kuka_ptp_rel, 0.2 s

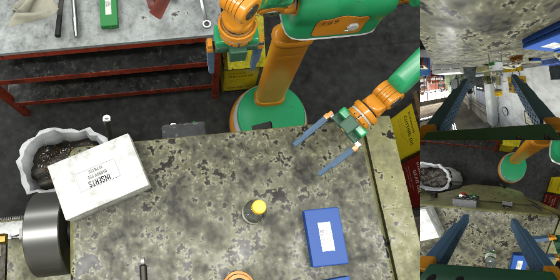R joints 162 -8 121 67 21 109 130, 277 -305 261, 0 0 -100, 0 100 0, 80. L joints 132 -2 -147 99 -50 -26 -170, 461 -127 105, 48 -79 -38, 86 51 1, 80. Torso joints 945. Camera 670 -399 1063, -28 3 -96, 10 99 1

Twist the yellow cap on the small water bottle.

R: PTP_REL {A1 -0.02, A2 -0.15, A3 0.04, A4 0.02, A5 0.07, A6 0.04, A7 0.11}
L: PTP_REL {A1 -0.77, A2 -0.23, A3 0.07, A4 -0.98, A5 -0.38, A6 0.21, A7 0.22}
